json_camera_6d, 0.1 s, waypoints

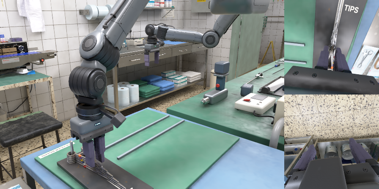R 64 -204 1599, 1 95 31, 62 -25 74, 94. L -122 168 645, 2 95 31, -71 23 -67, 20. Base. Camera 1278, -1 -95 -31
{"right": {"position": [0.064, -0.204, 1.599], "rotation": [-0.785, -0.183, 0.592, 0.619, -0.253, 0.743], "gripper": 0.094}, "left": {"position": [-0.122, 0.168, 0.645], "rotation": [0.707, 0.211, -0.675, -0.707, 0.233, -0.667], "gripper": 0.020}, "base": [0.000, 0.000, 0.000]}

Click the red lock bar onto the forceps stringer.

{"right": {"position": [0.064, -0.204, 1.599], "rotation": [-0.785, -0.183, 0.592, 0.619, -0.253, 0.743], "gripper": 0.094}, "left": {"position": [-0.123, 0.153, 0.640], "rotation": [0.713, 0.209, -0.669, -0.701, 0.228, -0.676], "gripper": 0.020}, "base": [0.000, 0.000, -0.001]}
